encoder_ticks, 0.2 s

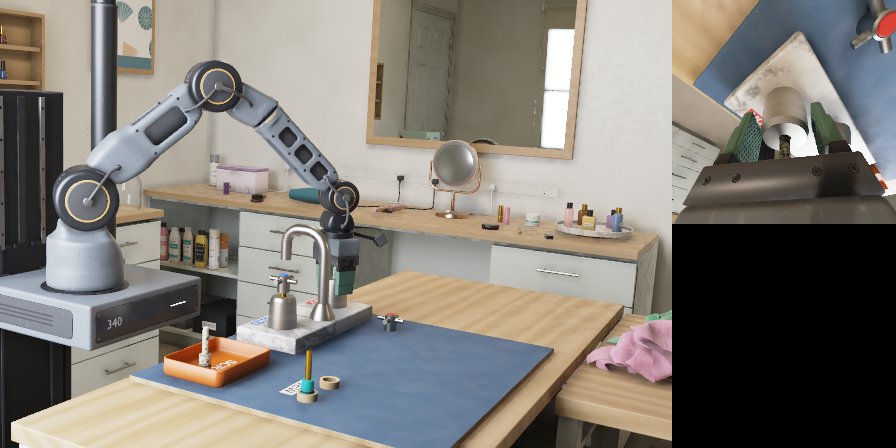R joints -49 41 94 -1 46 168, 385 378 85, 1 0 -100, 88 -47 1, 61. Torso joints 524. Base. Camera 1169 -1075 470, -47 87 -15, 87 48 5
1486,2511,3112,2042,2566,3961,61,524,0,0,2048

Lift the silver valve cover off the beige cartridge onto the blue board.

1487,2510,3114,2042,2566,3960,21,524,0,0,2048
